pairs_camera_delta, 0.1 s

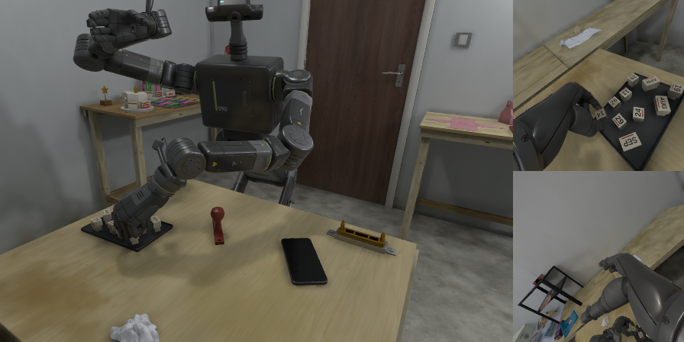R -315 -348 739, 38 46 -80, -92 9 -38, 96, tips 15 -12 123, 21 106 124, 4 106 125, -13 107 122, -28 104 102. L -282 140 729, -21 79 57, 80 -20 57, 5, tips 15 -33 124, 16 -62 125, 6 -44 66, -9 -40 58, -21 -40 53. Camera 439, 3 -93 -36

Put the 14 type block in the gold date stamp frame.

R: position x=+0 y=+0 z=+0 rotation rx=-0.1 ry=+0.0 rz=+0.1 | L: position x=+1 y=-21 z=-8 rotation rx=-0.8 ry=+1.1 rz=+0.7 grip=-5 thumb thumb_x=+2 thumb_y=-12 thumb_z=-3 index index_x=+1 index_y=+11 index_z=-3 middle middle_x=+0 middle_y=+0 middle_z=-2 ring ring_x=+0 ring_y=+0 ring_z=-1 little little_x=+0 little_y=-1 little_z=-2
